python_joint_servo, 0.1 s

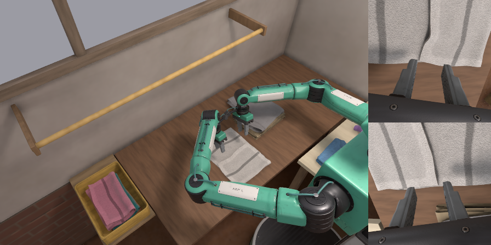R joints 76 13 -85 72 95 -92 -30, 600 9 115, -31 10 -94, 95 -1 -32, 38. L joints 71 35 -77 86 92 -99 -39, 589 182 115, -32 -9 -94, -95 -1 32, 35. Torso joints 614. Base. Camera 25 755 1258, 55 -35 -76, -58 -82 -4
right.servo_j([1.335, 0.224, -1.485, 1.264, 1.663, -1.610, -0.516])
right.gripper.move(0.038)
left.servo_j([1.241, 0.614, -1.351, 1.494, 1.604, -1.719, -0.678])
left.gripper.move(0.035)
torso.move(0.614)
base.move(0.000, 0.000, 0.000)

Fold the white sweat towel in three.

right.servo_j([1.368, 0.244, -1.494, 1.323, 1.588, -1.570, -0.482])
left.servo_j([1.268, 0.634, -1.350, 1.536, 1.538, -1.669, -0.670])
left.gripper.move(0.040)
